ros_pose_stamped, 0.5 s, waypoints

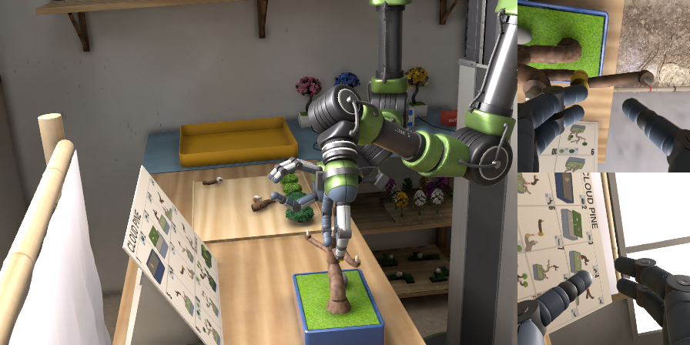R 535 13 251, 99 -11 9, -9 -5 99, 22, tips 0 -20 145, 12 19 147, -12 19 147. L 544 261 226, 9 3 -100, 35 93 6, 34, tips 0 27 145, 12 -23 144, -12 -26 146. Base. Camera 1070 1118 734, -38 -86 -34, -90 43 -6
right_pose: {position: {x: 0.5346, y: 0.0127, z: 0.2507}, orientation: {x: 0.516, y: 0.435, z: 0.507, w: 0.536}}
right_gripper: {position: 0.0217}
right_thumb: {thumb_x: 0.0000, thumb_y: -0.0199, thumb_z: 0.1451}
right_index: {index_x: 0.0115, index_y: 0.0186, index_z: 0.1467}
right_middle: {middle_x: -0.0115, middle_y: 0.0194, middle_z: 0.1466}
left_pose: {position: {x: 0.5443, y: 0.2606, z: 0.2258}, orientation: {x: 0.180, y: 0.982, z: 0.022, w: 0.044}}
left_gripper: {position: 0.0340}
left_thumb: {thumb_x: 0.0000, thumb_y: 0.0266, thumb_z: 0.1455}
left_index: {index_x: 0.0115, index_y: -0.0231, index_z: 0.1441}
left_middle: {middle_x: -0.0115, middle_y: -0.0258, middle_z: 0.1463}
base: {forward: 0.0000, left: 0.0000, turn_left: 0.000}

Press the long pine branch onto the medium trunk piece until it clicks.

right_pose: {position: {x: 0.5347, y: 0.0119, z: 0.2506}, orientation: {x: 0.516, y: 0.436, z: 0.507, w: 0.536}}
right_gripper: {position: 0.0218}
right_thumb: {thumb_x: 0.0000, thumb_y: -0.0199, thumb_z: 0.1450}
right_index: {index_x: 0.0115, index_y: 0.0183, index_z: 0.1466}
right_middle: {middle_x: -0.0115, middle_y: 0.0198, middle_z: 0.1459}
left_pose: {position: {x: 0.5415, y: 0.2611, z: 0.2083}, orientation: {x: 0.180, y: 0.983, z: 0.023, w: 0.043}}
left_gripper: {position: 0.0374}
left_thumb: {thumb_x: 0.0000, thumb_y: 0.0262, thumb_z: 0.1448}
left_index: {index_x: 0.0115, index_y: -0.0301, index_z: 0.1488}
left_middle: {middle_x: -0.0115, middle_y: -0.0253, middle_z: 0.1459}
base: {forward: 0.0000, left: -0.0002, turn_left: -0.001}
